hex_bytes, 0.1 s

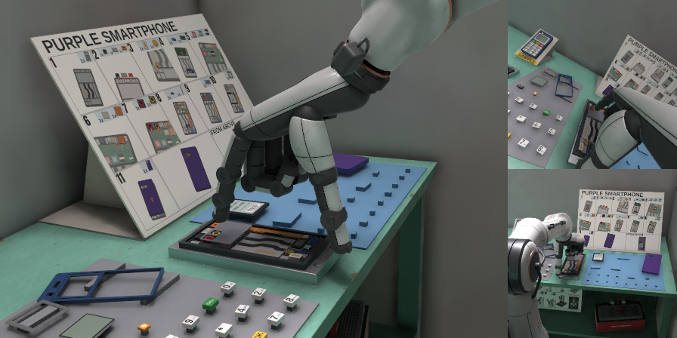R 13 278 665, -9 99 -6, -83 -4 56, 100, tips 21 -16 175, 22 149 176, 9 62 106, -14 57 94, -30 55 85. Base. Camera 1098, -2 30 95, 100 5 0

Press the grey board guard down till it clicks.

8118088418008008004418008008008017FF80E800800800800800800800800800800800800
